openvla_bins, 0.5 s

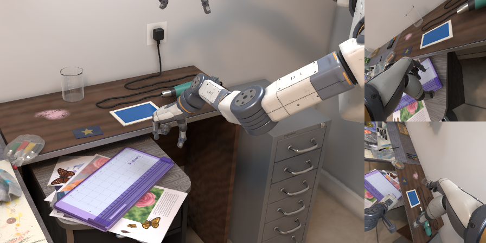R 7 -296 1263, -4 87 49, -97 -16 20, 96, tips 15 -12 123, 21 106 124, 4 106 125, -13 107 122, -28 104 102. L -40 50 1389, -6 87 48, 88 28 -38, 41, tips 15 -9 124, 16 -85 126, 6 -43 74, -10 -40 63, -21 -40 58. Camera 827, 4 -87 -50

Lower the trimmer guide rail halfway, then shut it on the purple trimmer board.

128 128 128 128 128 128 255 128 128 128 128 128 128 128 128 128 128 128 128 128 128 128 154 94 83 128 128 128 105 128 127 128 128 128 128 128 128 128 128 128 130 128 128 129
